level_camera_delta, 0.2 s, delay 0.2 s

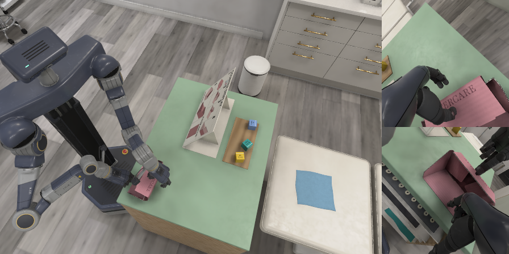R -314 1195 408, -5 100 0, 100 5 -6, 71, tips 15 -12 123, 15 105 124, 6 43 74, -10 40 66, -22 39 59. L -146 1123 379, -31 94 12, -87 -33 37, 51, tips 15 -17 124, 23 -83 126, 6 -83 124, -10 -40 64, -21 -39 57. Base. Camera 1209, 1 86 52, 100 -2 0

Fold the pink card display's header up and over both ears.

R499504500500500502498t501500500i501502499m500500500r500500500l500500500 L492509503501500500518t500516500i500497500m500497501r500500502l500500502 B500500500
